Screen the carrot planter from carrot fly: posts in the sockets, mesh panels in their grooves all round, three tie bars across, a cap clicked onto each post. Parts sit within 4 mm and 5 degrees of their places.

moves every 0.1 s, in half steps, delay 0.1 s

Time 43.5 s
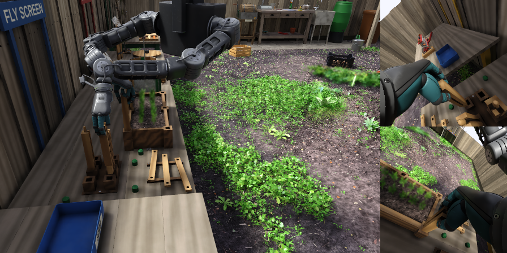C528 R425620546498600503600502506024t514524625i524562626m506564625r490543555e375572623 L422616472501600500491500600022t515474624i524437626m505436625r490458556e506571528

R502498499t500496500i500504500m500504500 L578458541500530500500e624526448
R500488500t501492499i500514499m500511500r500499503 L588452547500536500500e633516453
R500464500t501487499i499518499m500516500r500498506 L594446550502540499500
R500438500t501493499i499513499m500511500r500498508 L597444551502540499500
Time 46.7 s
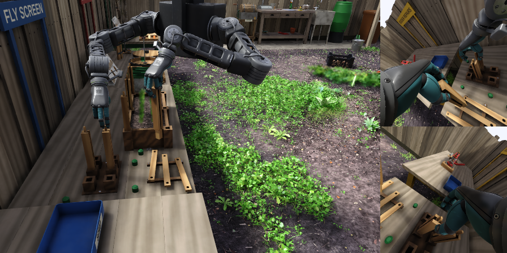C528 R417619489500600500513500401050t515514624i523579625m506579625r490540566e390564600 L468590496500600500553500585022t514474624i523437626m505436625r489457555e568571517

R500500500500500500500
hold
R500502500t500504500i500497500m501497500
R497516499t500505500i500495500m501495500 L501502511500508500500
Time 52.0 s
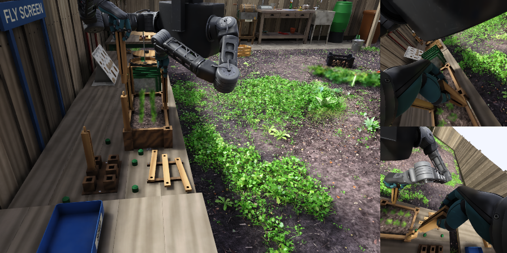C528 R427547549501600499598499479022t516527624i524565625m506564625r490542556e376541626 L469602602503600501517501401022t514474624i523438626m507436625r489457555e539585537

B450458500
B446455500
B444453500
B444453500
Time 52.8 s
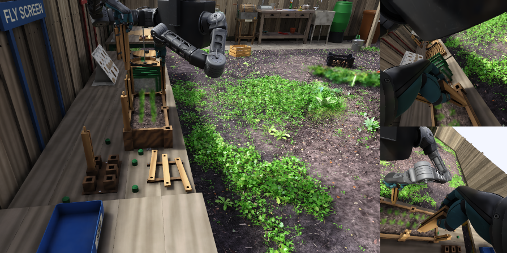C528 R419547603501600499598499479022t516527624i524565625m506564625r490542556e369541681 L461602657503600501517501401022t514474624i523438626m507436625r489457555e532585592

B464470500
B471476500
B479482500
B488490500
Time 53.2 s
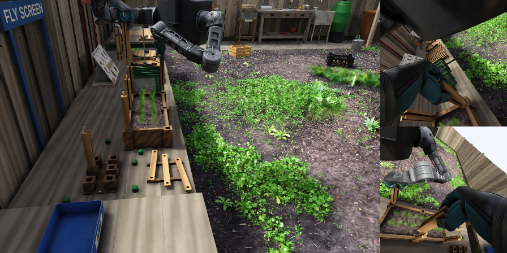C528 R417547622501600499598499479022t516527624i524565625m506564625r490542556e366541697 L459602675503600501517501401022t514474624i523438626m507436625r489457555e529585608

hold
hold
hold
hold
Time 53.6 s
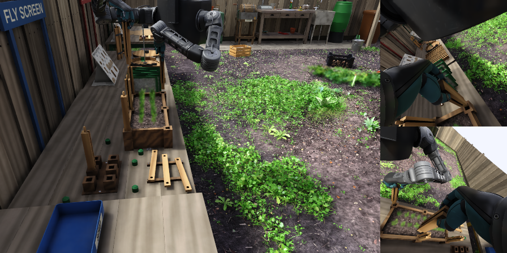C528 R417547623501600499598499479022t516527624i524565625m506564625r490542556e366541699 L459602677503600501517501401022t514474624i523437626m507436625r489457555e529585609

hold
hold
hold
hold
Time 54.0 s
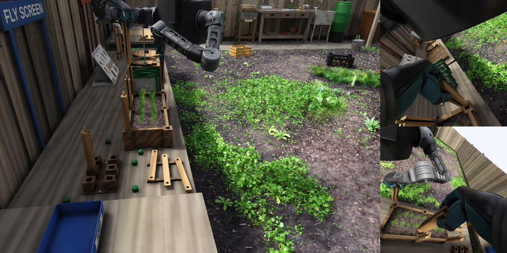C528 R416547624501600499598499479022t516527624i524565625m506564625r490542556e366541699 L459602677503600501517501401022t514474624i523437626m507436625r489457555e529585609

L498518496500498500500
L499536494498496501500
L499540494
L501532497t505472490
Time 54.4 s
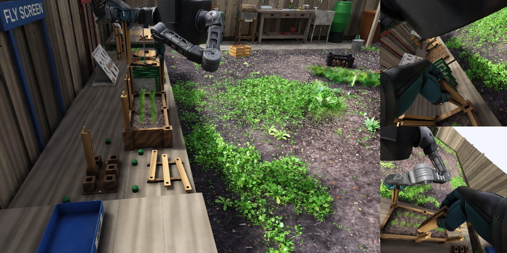C528 R416547624501600499598499479022t516527624i524565625m506564625r490542556e366541699 L458607676503600501518500402022t514474624i523437626m507436625r489457555e532587610

L500534500
L500544500
L500548500
L500546500
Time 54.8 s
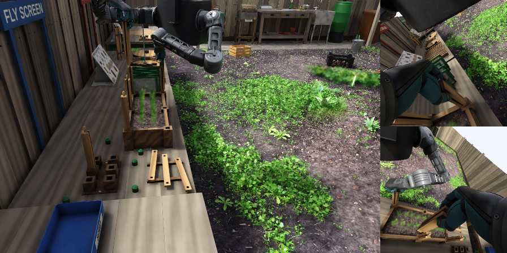C528 R416547624501600499598499479022t516527624i524565625m506564625r490542556e366541699 L459614676503600501518500402022t515474624i523437626m507437625r489457555e535590612

L500528500
hold
L500502500
hold
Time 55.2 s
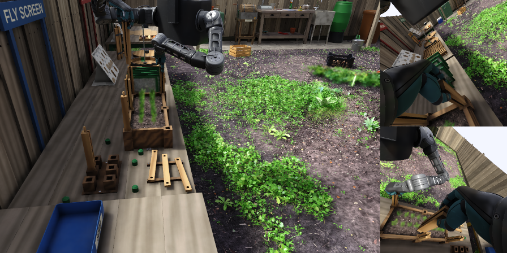C528 R416547624501600499598499479022t516527624i524565625m506564625r490542556e366541699 L458619676503600501519500402022t515474624i523437626m507437625r489457555e536591612

hold
R522498486498498501500 Lt502485497i499508498m499506498
R547498473496496502500t503527490m499485494r500501499 L500500500t499500500i500501500m500501500
R558498468496494500500 Lt500502500i500498500m500498500
R549500472 L502494499t500504500i500495500m500495500
R527500483498498501500 L500472500t500509499i500487499m500489500r500501503
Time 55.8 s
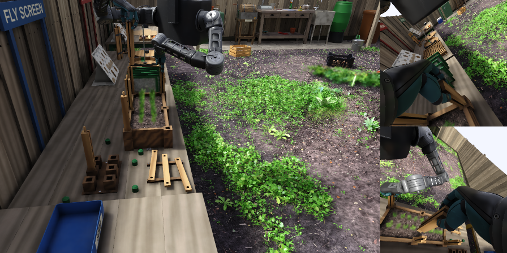C528 R425547619500600497598499482022t516527624i524565625m506564625r490543555e372540692 L459619676503600501519500402026t515476624i523436626m507435625r489457555e535591612

L500444500t500513499i500483499m500485500r500501505
L500422500t500508500i501488500m500489501
L499416498i501495500m499494500r501501505
L501428488499496498500r501501505
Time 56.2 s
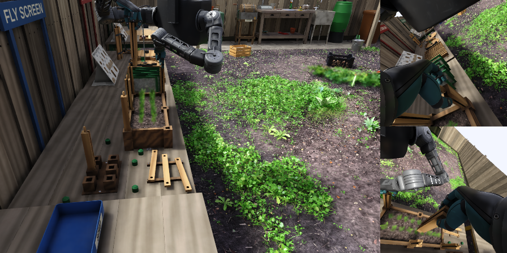C528 R427547617500600497598500482022t516527624i524565625m506564625r490543555e373539691 L459607676503600501519500402052t515487624i523420625m507421625r489458560e531586610

L499450473499490498500t500499500r500501505
L499476451500482500500r500501503
L498494431500476500500r500501502
L497506409500468500500
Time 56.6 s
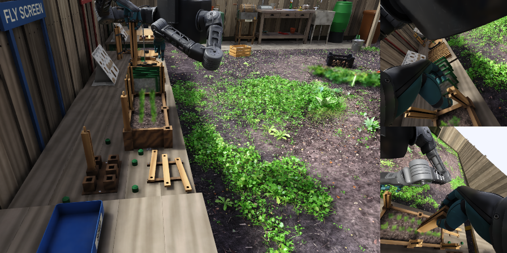C528 R427547617500600497598500482022t516527624i524565625m506564625r490543555e373539691 L458599669503600501527500404051t515486624i524420625m506420625r490459565e536582608

L497510395498464501500
L497512386498460501500
L497510386498460501500
L497510386498458501500
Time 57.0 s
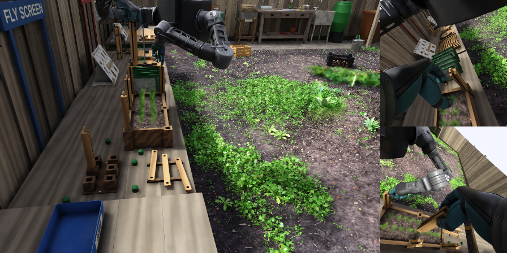C528 R427547617500600497598500482022t516527624i524565625m506564625r490543555e373539691 L458600649502600501550499414051t515486624i524420625m506420625r490460566e550580608

L497510386498460501500
L499512386500460500500e539480502
L497510386498460501500
L497510386498460501500
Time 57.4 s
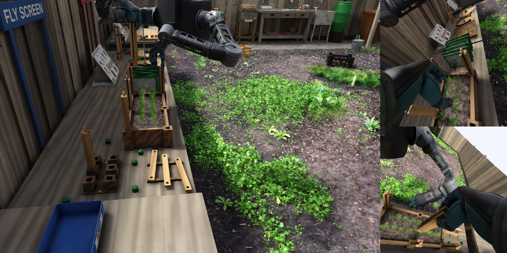C528 R427547617500600497598500482022t516527624i524565625m506564625r490543555e372539691 L457603626502600501572499431051t515486624i524420625m506420625r490460566e558577608

L497510386498460501500
L497510386498460501500
L497510386498458501500
L497510386498460501500
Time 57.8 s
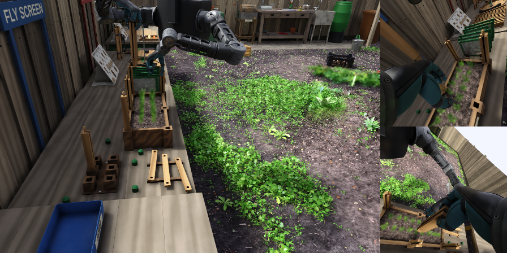C528 R427547617500600497598500482022t516527624i524565625m506564625r490543555e373539691 L457605603501600501588499453051t515486624i524420625m506420625r490460566e561575608

L497510386498460501500
L495508387498460501500
L497510386498460501500
L497510386498460501500e479490491
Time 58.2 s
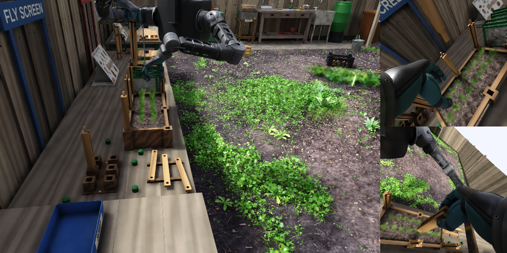C528 R427547617500600497598500482022t516527624i524565625m506564625r490543555e373539691 L456607580501600501598499480051t515486624i524420625m506420625r490460566e558575607

L497510386498460501500
L497508386497458499500
L497510386498458501500
L495510387498460501500
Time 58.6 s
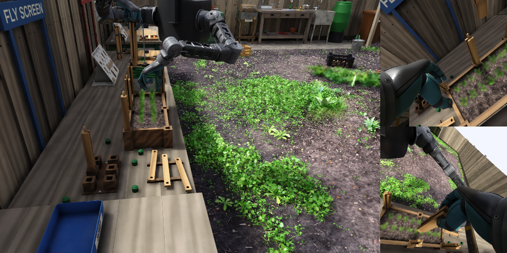C528 R427547617500600497598500482022t516527624i524565625m506564625r490543555e372539691 L456609557501600501600499508051t515486624i524420625m506420625r490460566e552573605

L495510387498460501500
L496508389498460501500
L497508395498462501500
L497506416498470501500
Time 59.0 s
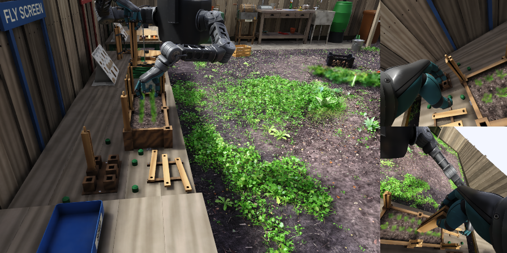C528 R427547617500600497598500482022t516527624i524565625m506564625r490543555e372539691 L455611535500600501594500535051t515486624i524420625m506420625r490460566e540571603

L496506441499480498500
L498502470497490499500
L499500489
hold
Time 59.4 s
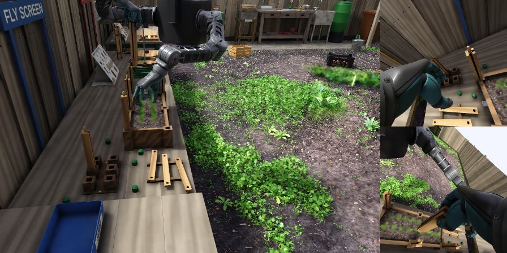C528 R427547617500600497598500482022t516527624i524565625m506564625r490543555e372539691 L455611525500600500589500546051t515486624i524420625m506420625r490460566e534569602

L500502500500500500500
hold
Rt501527490i497486496
B503502498
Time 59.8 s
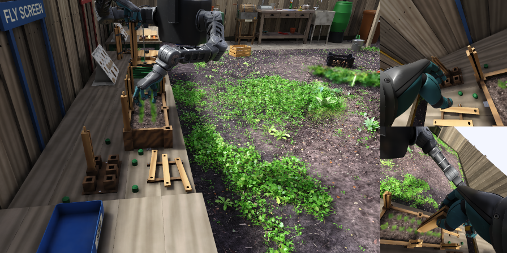C528 R427547617500600497598500482022t516527624i524565625m506564625r490543555e372539691 L455612525500600500589500546051t515486624i524420625m506420625r490460566e534569602

B509507491
B519516480
B529525469
L500496496 B538534460
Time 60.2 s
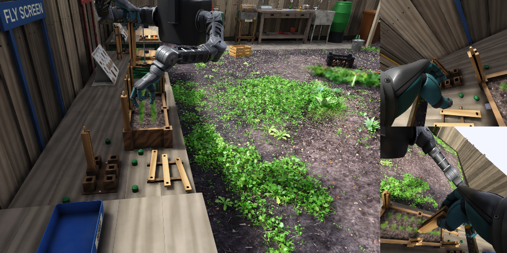C528 R424547614500600497598500479022t516528624i523565625m506564625r490543555e372539689 L449612521500600500590500543051t515486624i524420625m506420625r490460566e530569592

B544541454
B547546449
B548549446
B546551446
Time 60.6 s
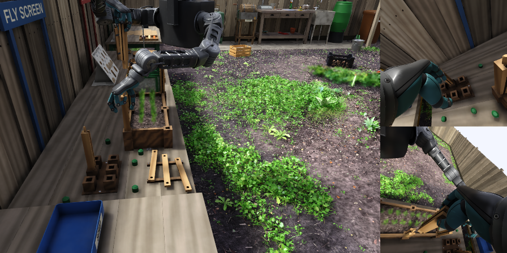C528 R415547599499600497594500467022t515528624i523565625m506564625r490543555e373539680 L427612503500600500595500531051t515486624i524420625m506420625r490460566e516569563

B541550449
B535546455
B528539462
B520531470
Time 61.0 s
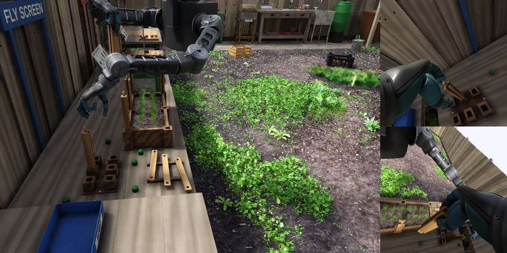C528 R406547586499600497589500454022t515528624i523565625m506564625r490543555e376539672 L405611489500600500598500518051t515486624i524420625m506420625r490460566e502569538

B512520480
B506509491
hold
hold
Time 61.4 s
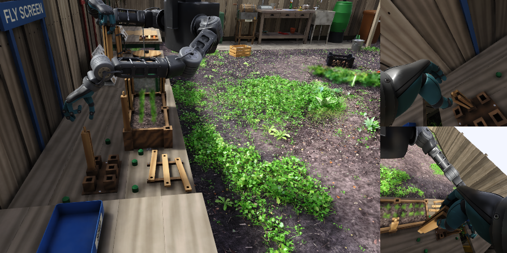C528 R403547582499600497586500450022t515528624i523565625m506564625r490543555e377539670 L397611485500600500599500513051t515486624i524420625m506420625r490460566e499569531

hold
hold
hold
hold
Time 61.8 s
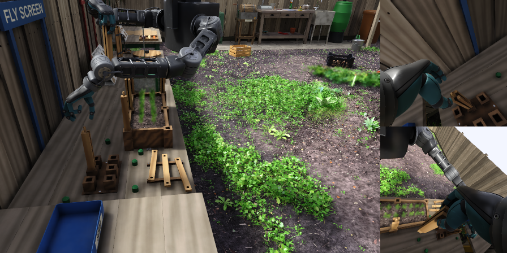C528 R403547582499600497586500450022t515528624i523565625m506564625r490543555e377539670 L398612485500600500599500513051t515486624i524420625m506420625r490460566e499569531

hold
R500528500 L503524503t500495500i500505500m500505500
R499560499t501527491m500485493 L504552504
R500596500 L506584505t500495500i500505500
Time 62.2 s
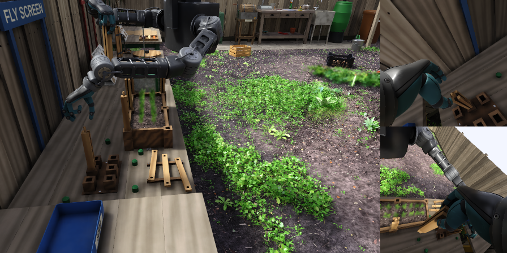C528 R403550582498600497586500450022t515528624i523565625m506564625r490543555e377543671 L398614486500600500599500513047t515484624i524423625m506423625r490460566e499571532

R500610500 L503592503t500496500i500505500m500505500
R499620499499500499500e493560526 L500584500500498500500t500496500i500505500
R498614496e496552526 L499564499i500505500m500504500
R497592497t502528490i499488496 L499534499t500496500i500505500m500504500
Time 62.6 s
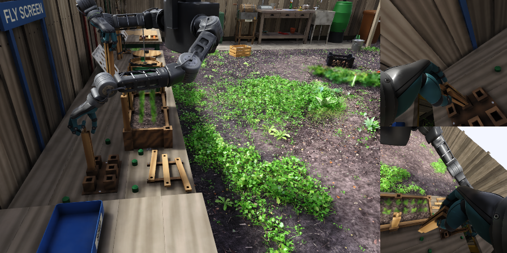C528 R403572582499600497586500450022t514527624i523564625m507564625r490543555e375554676 L398631486500600500599500514035t515479624i524429625m506428625r490460566e498577535

R500566497 Li500505500m500504500
R500534500 L499498499t500496500i500505500m500504500
R500512500 Lt500496500i500505500m500504500
Lt499496500i500505500m500504500
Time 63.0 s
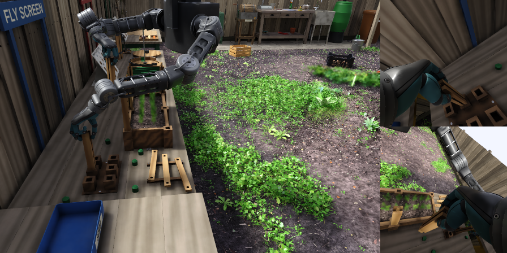C528 R403584582499600497586500450022t514527624i523564625m507564625r490543555e376559677 L398634486500600500599500514027t516476624i524434626m506433625r490460566e497577535

Lt500501500i500501500m500505500
Lt500495499i499503499m500502499
L500496500t502483495i499508497m500506497r500499498
L500476500t503472491i498512496m500509496r500500497
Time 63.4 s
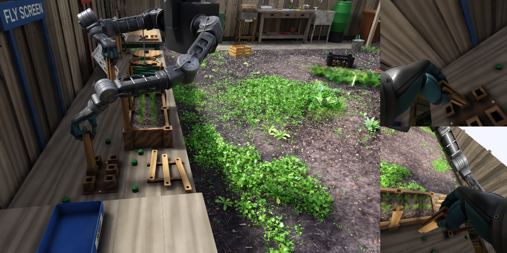C528 R403584582499600497586500450022t514527624i523564625m507564625r490543555e376559677 L398634486500600500599500514025t515476624i524436626m506435625r490460566e497577535

L500450500t503471490i498514495m499511495
Rt503528490 L501430499i498515495m499512495r500500497
L500424500r500500497
L497422506500498500500
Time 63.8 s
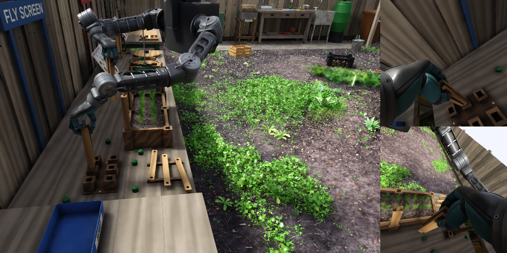C528 R403584581499600497586500450022t514527624i523564625m507564625r490543555e376559677 L399624486500600500599500514022t515473624i524437625m506436624r490460562e500574533

L489424515500492500500r500500497e508470485
L480432531501482499500
L470436545501474499500
L460438559500468500500r500499498
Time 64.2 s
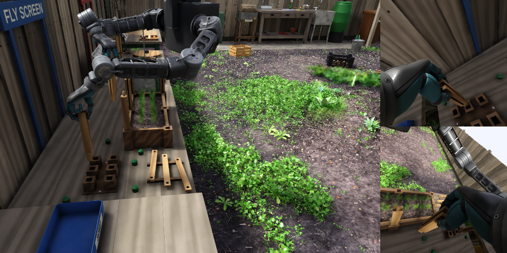C528 R403584581499600497586499450022t514527624i523564625m507564625r490543555e376559677 L396610490500600500598500522021t515473624i524437625m506436624r490460559e500569531

Rt504528490 L458436564500464500500
L456432566500460500500
L455432567500460500500r500499498
L455432567500460500500
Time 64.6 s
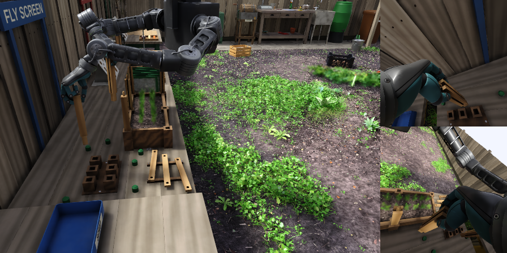C528 R403584582499600497586500450022t515527624i523564625m507564625r490543555e376559677 L388597502500600500589500546021t515473624i524437625m506436624r490459557e495565532

L455434567500460500500
L456432566500460500500
L456432566500462500500
L458434564500462500500
